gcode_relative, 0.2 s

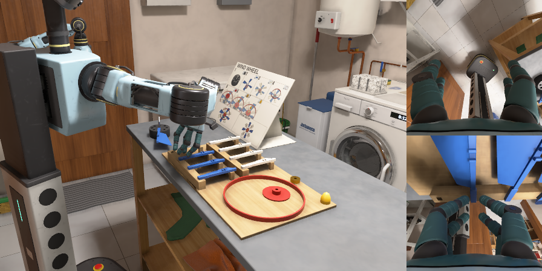R 271 -316 73, -42 13 -90, -36 -93 3, 16, tips 18 -16 131, 19 16 131, -19 16 131, -19 -17 131. L 349 401 216, 0 0 -100, 57 -82 0, 112, tips 19 66 131, 19 -66 131, -19 -66 131, -19 66 131. Base. Camera -475 -1073 553, 69 62 -37, 67 -75 0

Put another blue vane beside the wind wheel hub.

T1 G91 G1 X-0.3 Y-0.1 Z-8.4 A0.0 B0.0 C0.0 S8.0
T1 M100 (thumb) 0.0 2.9 0.0
T1 M100 (index) 0.0 -3.6 0.0
T1 M100 (middle) 0.0 -2.6 0.0
T1 M100 (ring) 0.0 2.1 0.0
